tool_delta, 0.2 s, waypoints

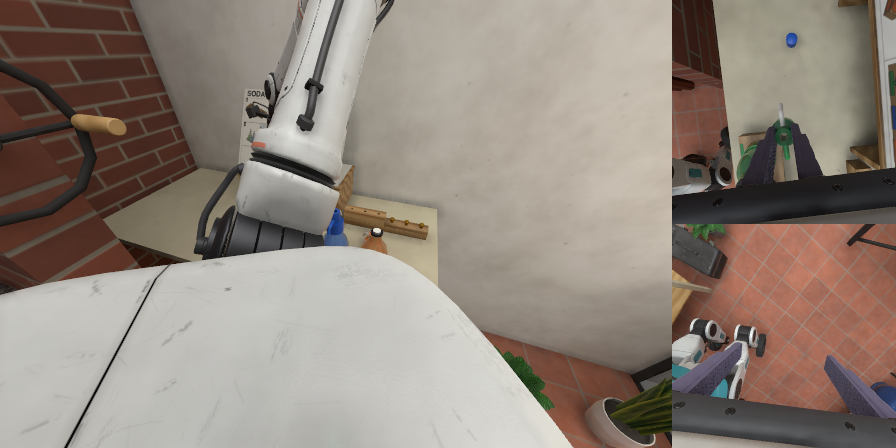R 257 235 -395, 0 100 0, 19 0 -98, 128. L -155 329 565, -17 98 6, 29 -1 96, 23. Base. Head 79 38. Camera 533, 0 62 78, 100 0 0

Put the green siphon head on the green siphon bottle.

R500500500500500500500 L473468458501500500488 B500500500
